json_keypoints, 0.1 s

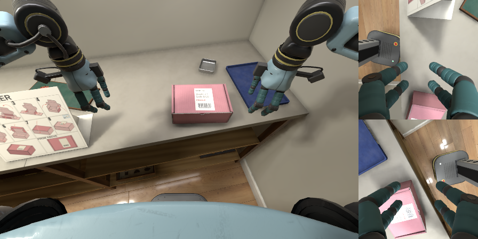R 401 -240 197, 0 0 -100, -97 25 0, 58, tips 19 -37 131, 19 37 131, -19 38 130, -19 -37 132. L 402 240 196, 0 0 -100, 97 26 0, 35, tips 19 26 131, 19 -25 131, -19 -25 131, -19 26 131. Base. Head 0 58. Camera 122 0 538, 53 0 -85, 0 -100 0
{"right": {"points": [401.3, -239.2, 317.3, 438.8, -249.6, 197.2, 363.0, -229.8, 197.4], "thumb": [18.7, -37.1, 131.3], "index": [18.6, 37.4, 131.3], "middle": [-18.6, 37.6, 130.4], "ring": [-18.6, -37.4, 131.5]}, "left": {"points": [401.6, 240.1, 315.9, 428.2, 247.0, 195.9, 375.1, 233.0, 195.9], "thumb": [18.6, 25.8, 131.0], "index": [18.6, -25.3, 131.3], "middle": [-18.6, -25.1, 131.2], "ring": [-18.6, 26.0, 131.2]}, "base": [0.0, 0.0, 0.000], "head": [-0.001, 1.011]}

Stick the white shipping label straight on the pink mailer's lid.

{"done": true}
